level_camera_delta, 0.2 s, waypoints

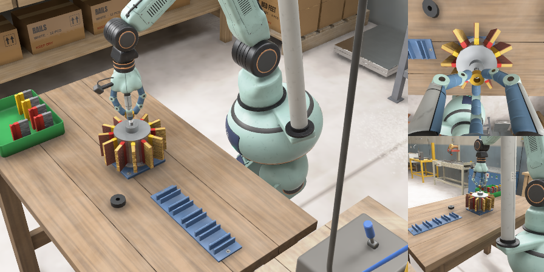R -223 939 1374, 1 100 0, -15 0 99, 21, tips 0 -17 146, 17 10 146, -17 10 146. Base. Camera 1120, 0 60 80, 100 0 0

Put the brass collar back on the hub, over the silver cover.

R501505500500500500485t500513494i484491492m517490491 B500500500
